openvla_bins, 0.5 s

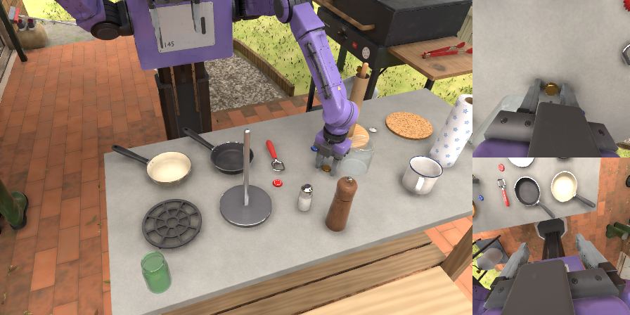R -155 -338 880, 1 74 68, -95 21 -22, 94. L 285 31 1054, 1 74 68, -74 -45 50, 42. Camera 750, -1 -74 -68

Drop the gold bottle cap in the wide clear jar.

128 128 128 128 128 128 255 128 129 128 128 128 128 74
